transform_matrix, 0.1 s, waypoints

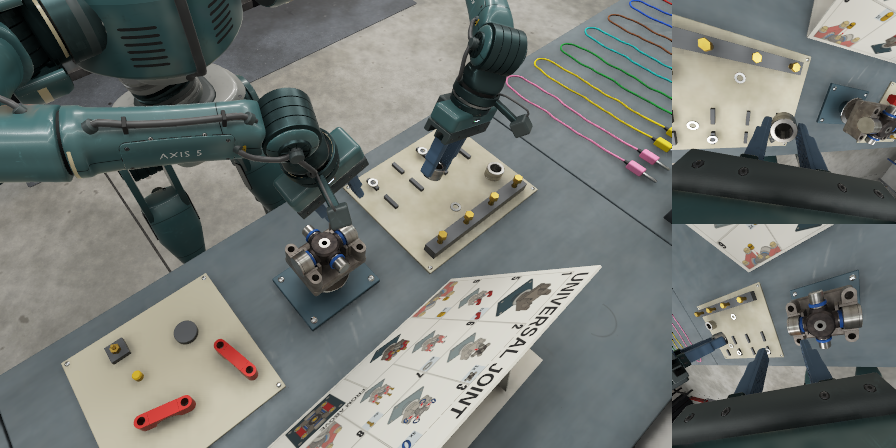R 466 42 189, 1 36 -93, -5 -93 -36, 45. L 476 244 136, -1 -31 -95, -1 -95 31, 34. Base. Camera 761 -211 716, -43 35 -83, 62 78 1
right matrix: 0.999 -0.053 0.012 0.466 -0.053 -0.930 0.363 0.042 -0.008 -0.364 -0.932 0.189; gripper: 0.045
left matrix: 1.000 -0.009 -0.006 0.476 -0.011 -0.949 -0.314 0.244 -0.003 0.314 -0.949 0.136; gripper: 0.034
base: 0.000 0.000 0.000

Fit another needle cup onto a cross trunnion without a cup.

right matrix: 0.879 0.476 0.015 0.460 0.409 -0.771 0.488 0.040 0.244 -0.423 -0.873 0.206
left matrix: 1.000 -0.009 -0.008 0.464 -0.011 -0.871 -0.491 0.172 -0.002 0.492 -0.871 0.171; gripper: 0.028
